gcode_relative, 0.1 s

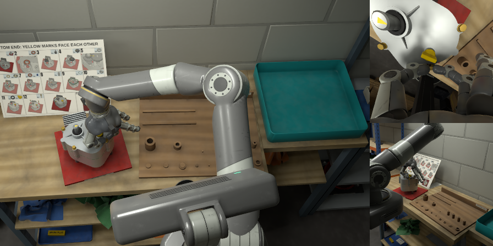R 553 293 162, 0 0 -100, 47 -88 0, 5, tips 0 -15 156, 30 109 169, 0 13 159, -30 110 169. Base. Camera -229 240 1441, 52 -15 -84, -21 -98 4

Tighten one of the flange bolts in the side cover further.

G91 G1 X0.0 Y0.0 Z0.0 A0.0 B0.2 C-4.3 S0.0
M100 (index) 0.0 -1.1 0.4
M100 (middle) 0.0 -1.1 -1.1
